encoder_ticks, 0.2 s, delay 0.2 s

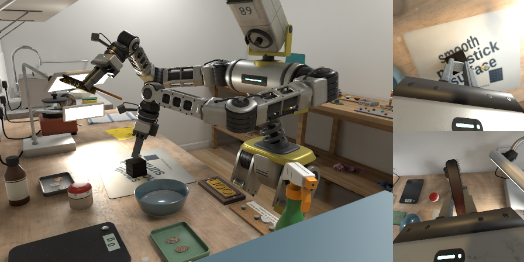R joints 78 50 -49 98 -125 81 33, 602 -276 1182, 77 5 -63, 6 -100 0, 24. L joints 76 -10 -75 63 -120 83 30, 502 -151 961, 25 -20 -95, -63 -77 0, 23. Torso joints 432. Base. Camera 944 734 1324, -59 -75 -29, -79 62 0
2941,2613,1493,3159,630,2973,2428,24,2916,1936,1193,2764,688,2987,2391,23,432,0,0,2048

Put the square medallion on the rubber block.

2940,2613,1494,3159,631,2972,2427,0,2902,1932,1184,2747,682,2965,2379,0,432,0,0,2048
